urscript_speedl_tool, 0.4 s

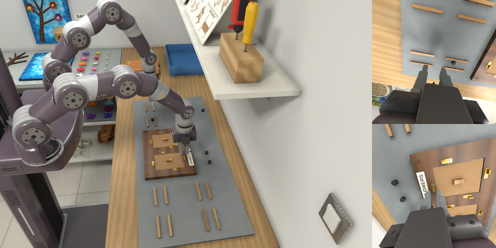R 18 848 874, 2 100 -1, -99 2 -17, 14. L -156 801 1220, 1 100 0, 17 0 -99, 32. Base. Camera 1709, 2 62 78, 100 -3 0

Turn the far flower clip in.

speedl(in_tool([0.002, 0.001, 0.032, -0.04, -0.03, 0.02]), a=5) # right
rq_move(216) # right
speedl(in_tool([0.000, 0.000, 0.000, 0.00, 0.00, 0.00]), a=5) # left
rq_move(168) # left
set_base([0.000, 0.000, 0.000])
